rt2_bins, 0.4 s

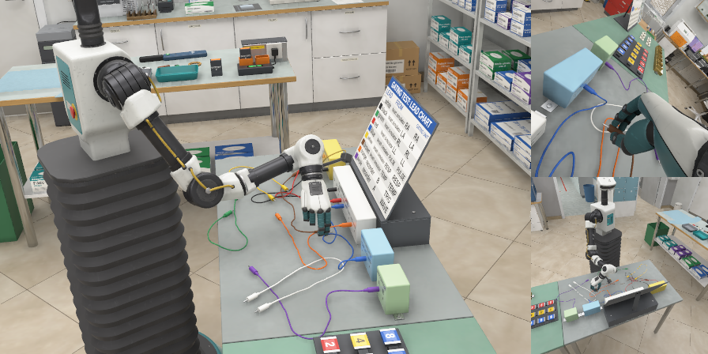R 397 -488 88, 0 0 -100, -43 -90 0, 7, tips 15 36 124, 22 57 126, 5 58 124, -10 43 55, -22 42 50. Base. Camera -431 -1682 969, 43 79 -44, 86 -51 -6

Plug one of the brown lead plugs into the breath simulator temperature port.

0 130 123 126 127 127 128 255 128 128 128 128 128 128 128 128 128 128 128 128 128 128 128 128 128 128
